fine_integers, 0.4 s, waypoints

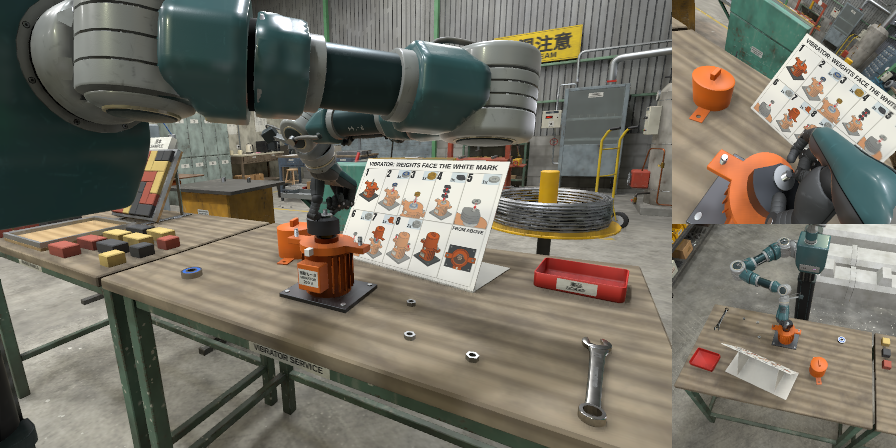R 489 -49 1017, 0 14 -99, 100 1 0, 25, tips 17 19 106, 16 75 108, 7 43 74, -10 40 66, -21 39 60. Base. Camera -140 -499 1190, 81 54 -23, 55 -83 -4
48936,-4868,101702,-21324,-21630,-1495,2499,1683,1896,10580,1631,7462,10752,663,4329,7439,-955,4017,6577,-2094,3895,5958,0,0,0

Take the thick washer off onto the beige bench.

48921,-4886,101630,-21331,-21632,-1481,1706,1678,2287,10583,1712,6617,10751,664,4330,7450,-957,4022,6575,-2115,3939,5921,1,-2,-3
